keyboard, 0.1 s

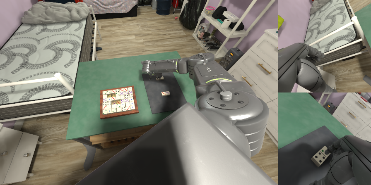R 124 639 561, -7 99 14, 91 1 42, 46, tips 12 0 104, 12 79 106, 6 36 62, -8 34 55, -18 32 50. L -516 283 36, 0 100 0, 57 0 -82, 81, tips 13 10 103, 18 -89 104, 3 -90 105, -11 -90 102, -24 -88 86. Base. Head -35 57. Camera 1417, 0 84 55, 100 0 0

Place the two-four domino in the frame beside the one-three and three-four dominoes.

R> d11 f5 w5 e4 x1
